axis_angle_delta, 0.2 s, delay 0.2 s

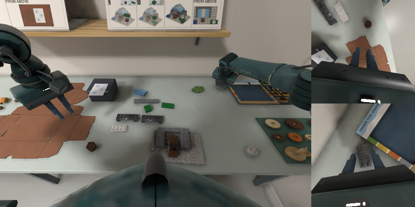R 684 -391 22, 36 -34 -87, -69 -72 0, 45. L 359 292 157, 0 1 -100, -79 62 1, 19. Base. Head 0 46. Camera 110 0 454, 70 0 -72, 0 -100 0

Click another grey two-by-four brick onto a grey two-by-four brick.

right position: 0.0 0.0 0.0; gripper: 0.5
left position: 0.0 0.0 0.0
base: 0.0 0.0 0.0
